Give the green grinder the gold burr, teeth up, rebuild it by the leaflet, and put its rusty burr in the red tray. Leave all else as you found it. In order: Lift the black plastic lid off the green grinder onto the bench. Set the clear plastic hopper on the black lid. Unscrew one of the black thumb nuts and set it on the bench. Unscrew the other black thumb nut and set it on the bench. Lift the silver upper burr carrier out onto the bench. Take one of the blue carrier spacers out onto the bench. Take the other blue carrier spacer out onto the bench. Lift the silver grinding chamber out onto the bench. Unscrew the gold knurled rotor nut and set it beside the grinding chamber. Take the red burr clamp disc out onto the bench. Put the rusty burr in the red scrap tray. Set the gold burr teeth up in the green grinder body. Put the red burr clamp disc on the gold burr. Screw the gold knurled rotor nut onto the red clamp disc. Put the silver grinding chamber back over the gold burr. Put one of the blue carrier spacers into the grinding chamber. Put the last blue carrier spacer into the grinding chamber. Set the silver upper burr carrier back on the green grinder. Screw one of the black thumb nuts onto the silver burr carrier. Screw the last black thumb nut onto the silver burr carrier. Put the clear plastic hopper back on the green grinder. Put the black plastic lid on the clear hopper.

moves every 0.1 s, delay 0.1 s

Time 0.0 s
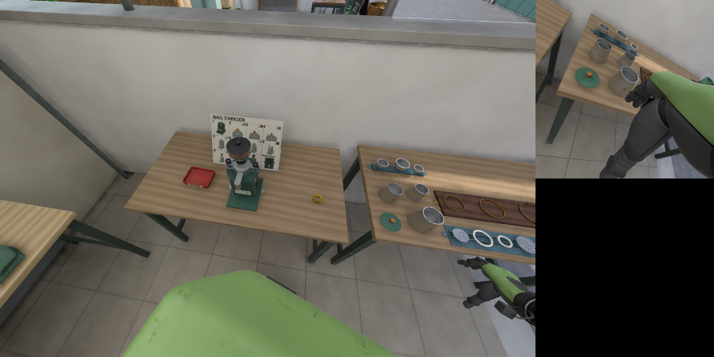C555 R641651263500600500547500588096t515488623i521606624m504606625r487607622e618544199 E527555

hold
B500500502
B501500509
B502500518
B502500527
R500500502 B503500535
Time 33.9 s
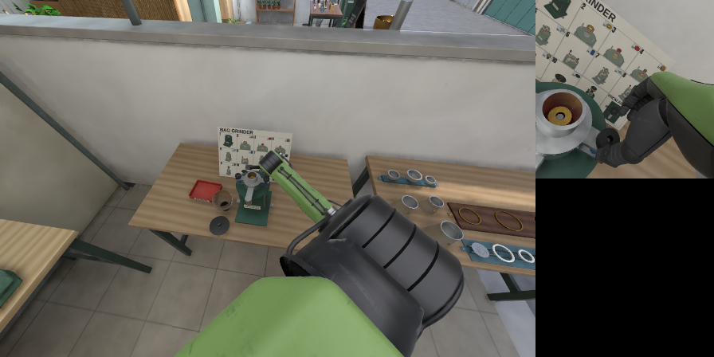C553 R500662381500600500516500599061t527499624i523575625m506575625r490540566e546625302 E460553

R486501518500495500500t493521500
R481500511501491500500t495528500
R481500504501490500500t495532499
R489501494500493500500t494533498
R497500485500495500500t492522496
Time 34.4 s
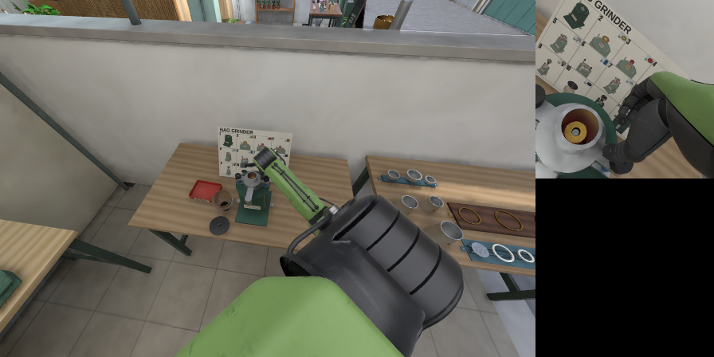C553 R492662380500600499503501600036t519524624i523575625m506575625r490540566e541626301 E460553

R507499482501500500500t493511497
R514499484500503500500t492501499
R512502485t489491502
R507503485499499499500t486483505
R506502486t483478506
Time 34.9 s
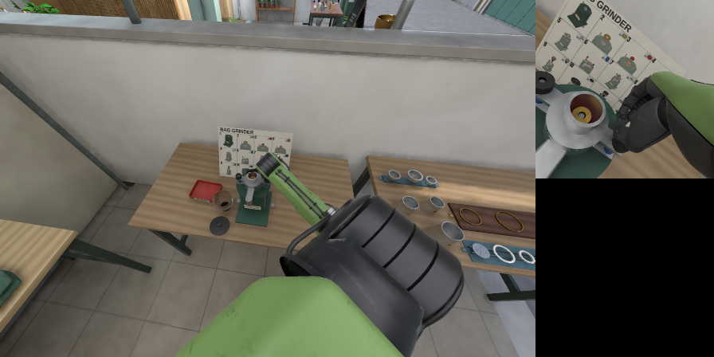C553 R495661374499600501504499600016t524545618i523575625m506575625r490540566e547627296 E460553

Rt481474506
Rt478470505
Rt478472501
Rt498490500
Rt509502501
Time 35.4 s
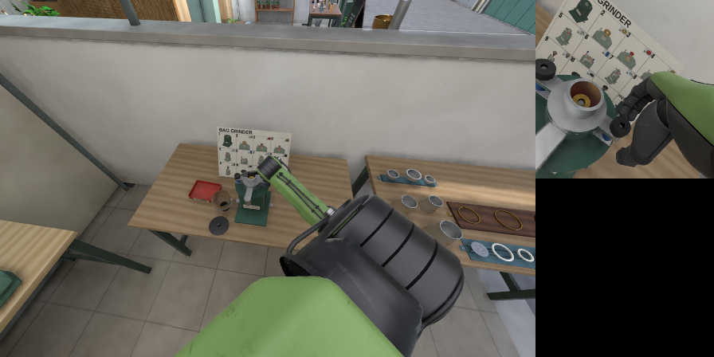C553 R495662372500600500503500600050t503511623i523575625m506575625r490540566e546627296 E460553

R495499500500499500500t512507501
R495499500
R498500501
hold
hold
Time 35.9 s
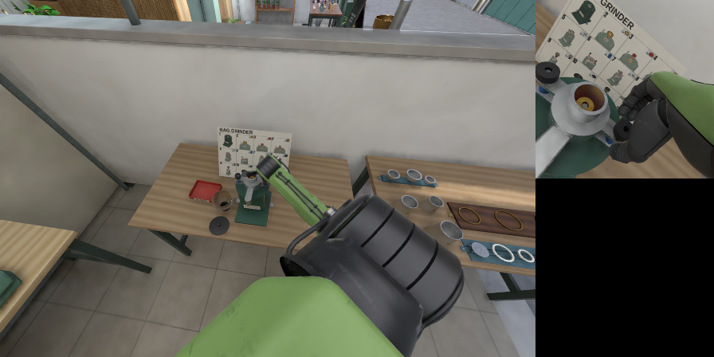C553 R495662373500600499502501600043t515518624i523575625m506575625r490540566e545628296 E460553

hold
R501499505500502500500
R505499510500504500500
R512499512501507500500
R517500512500509500500
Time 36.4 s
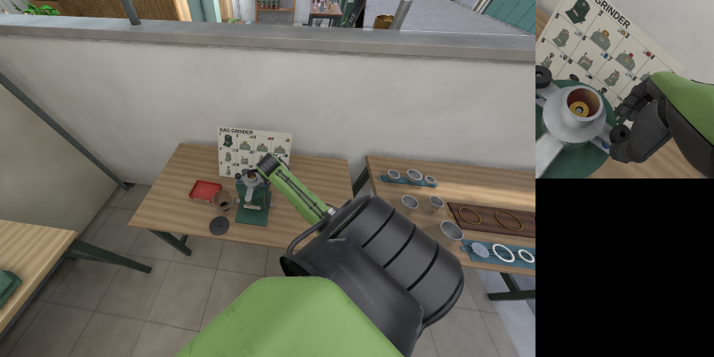C553 R497662376500600500508500600046t515514624i523575625m506575625r490540566e546627299 E460553

R514500515500508500500t500504500
R505499519500505500500t500508500
R494499519500499500500t501510500
R484499515501495500500t504511500
R478499505501492500500t508509500
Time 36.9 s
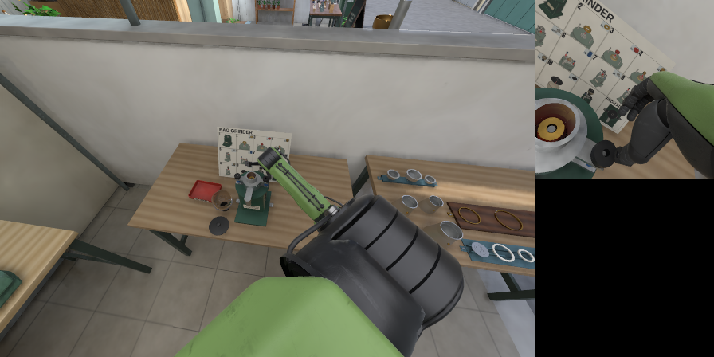C553 R497662384500600500512500599040t508521624i523575625m506575625r490540566e542625303 E460553

R477499494500491500500t510503500
R485500484500492500500t507498500
R496499480t503496500
R510499483500501500500t499495501
R516500488500504500500t497502501i500497500m500496500
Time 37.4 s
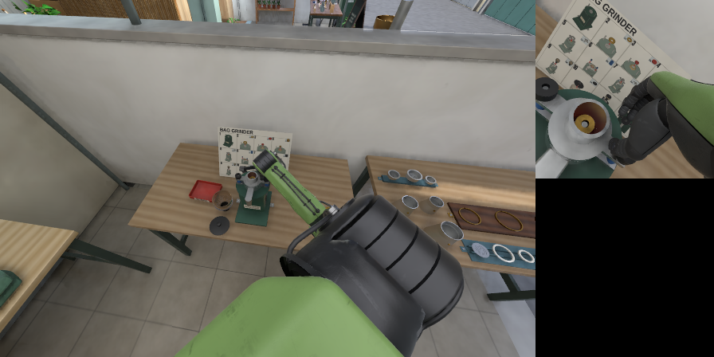C553 R493661377500600500503500600039t520521624i523575625m506575625r490540566e543627300 E460553

R511501488500502500500t495508500i500489500m500488500
R503501488500499500500t495502499i500489500m500488500
R500501493t498499499i500489500m500487500
Rt500504499i500501500m500500499
Rt500511499i500501499m500500498r500500499
